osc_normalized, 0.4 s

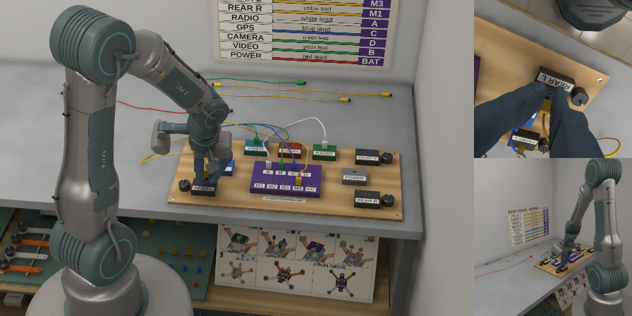R 293 -263 832, 22 3 -98, 24 97 8, 11. Base. Camera -950 -66 1964, 74 -17 -65, -24 -97 -3

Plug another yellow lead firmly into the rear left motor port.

[-0.002, 0.029, -0.033, 0.000, 0.000, -0.014, 1.00, 0.000, 0.000, 0.000]
